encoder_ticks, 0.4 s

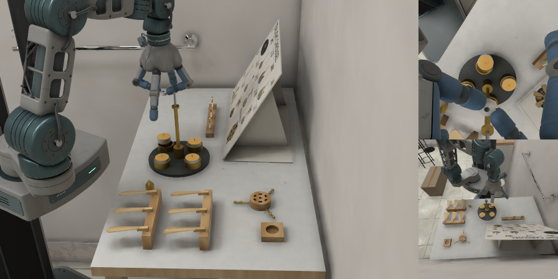R joints 23 -106 14 95 0 71 61, 259 315 168, 0 1 -100, 93 36 0, 14, tips 0 -17 127, 104 0 152, 0 16 127, -104 0 152. Torso joints 577. Base. Camera 1058 -693 803, -47 72 -52, 85 53 -3
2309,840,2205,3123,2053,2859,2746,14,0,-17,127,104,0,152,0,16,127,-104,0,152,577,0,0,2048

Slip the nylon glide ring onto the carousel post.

2327,921,2170,3081,2044,2938,2665,0,0,-15,126,102,0,154,0,14,125,-102,0,154,577,0,0,2048
